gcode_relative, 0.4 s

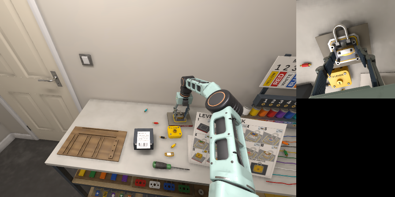R 709 0 66, 0 0 -100, 14 -99 0, 66. Base. Camera 5 146 774, 77 10 -64, 13 -99 0

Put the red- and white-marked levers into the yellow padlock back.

G91 G1 X-46.2 Y21.0 Z41.8
